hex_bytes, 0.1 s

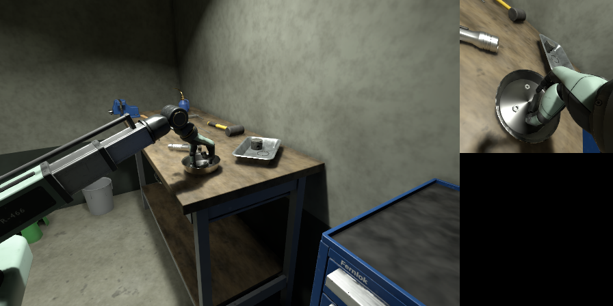R -107 376 849, 0 100 0, 76 0 65, 39, tips 15 10 125, 15 83 125, 6 43 74, -10 40 66. Camera 1041, 0 37 93, 100 1 0

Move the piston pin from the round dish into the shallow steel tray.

7F67FA810800800800979800800800800800800800800800800800800
